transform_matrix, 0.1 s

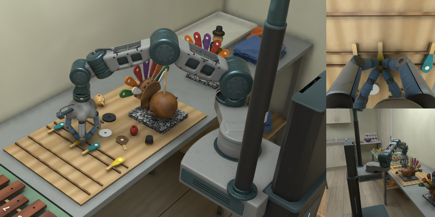R 559 225 38, 1 1 -100, 71 -70 0, 17, tips 0 -19 158, 18 0 158, 0 18 157, -17 0 156. Base. Camera -515 1151 1114, 51 -66 -56, -76 -64 6
matrix: 0.704 0.711 0.008 0.559 0.711 -0.704 0.007 0.225 0.010 0.000 -1.000 0.038; gripper: 0.017; thumb: 0.000 -0.019 0.158; index: 0.018 0.000 0.158; middle: 0.000 0.018 0.157; ring: -0.017 0.000 0.156
base: 0.000 0.000 0.000

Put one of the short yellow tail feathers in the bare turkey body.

matrix: 0.704 0.710 0.006 0.559 0.710 -0.704 0.003 0.225 0.007 0.002 -1.000 0.036; gripper: 0.003; thumb: 0.000 -0.003 0.150; index: -0.003 0.000 0.147; middle: 0.000 0.001 0.148; ring: -0.002 0.000 0.148
